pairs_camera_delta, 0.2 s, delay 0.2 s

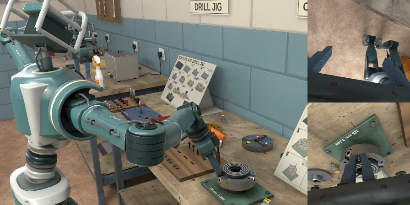R 202 209 1058, 46 84 28, -4 -30 95, 13. L -327 -133 1524, 8 95 31, 56 21 -80, 110. Base. Camera 628, -7 -95 -31

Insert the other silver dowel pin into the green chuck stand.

R: position x=-7 y=-49 z=+21 rotation rx=+0.5 ry=+3.2 rz=+3.1 | L: position x=+0 y=+0 z=+0 | base forward=+0 left=+0 turn_left=+0.0
